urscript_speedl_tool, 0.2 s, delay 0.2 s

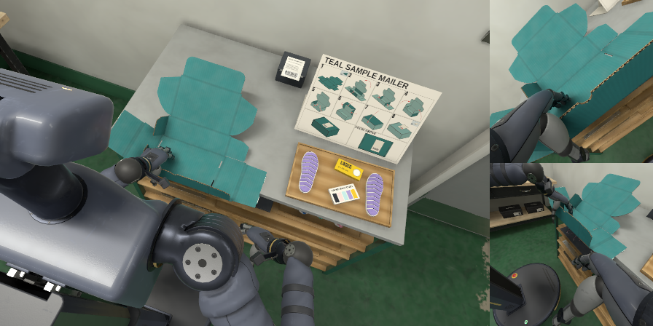R 81 959 200, -41 88 -26, -32 12 94, 96, tips 15 -12 123, 21 106 124, 4 106 125, -13 107 122, -28 104 102. L -192 1022 490, 1 100 5, -40 5 -91, 96, tips 15 8 123, 21 -106 124, 4 -107 125, -13 -107 121, -28 -104 102. Base. Camera 1856, 8 88 46, 100 -10 0

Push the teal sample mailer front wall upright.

speedl(in_tool([0.000, 0.000, 0.000, 0.00, 0.00, 0.00]), a=5) # right
rq_move(0) # right
set_thumb([0.000, 0.000, 0.000]) # right
set_index([0.000, 0.000, 0.000]) # right
set_middle([0.000, 0.000, 0.000]) # right
set_ring([0.000, 0.000, 0.000]) # right
set_little([0.000, 0.000, 0.000]) # right
speedl(in_tool([0.000, 0.000, 0.000, 0.00, 0.00, 0.00]), a=5) # left
rq_move(0) # left
set_thumb([0.000, 0.000, 0.000]) # left
set_index([0.000, 0.000, 0.000]) # left
set_middle([0.000, 0.000, 0.000]) # left
set_ring([0.000, 0.000, 0.000]) # left
set_little([0.000, 0.000, 0.000]) # left
set_base([0.000, 0.000, 0.00])
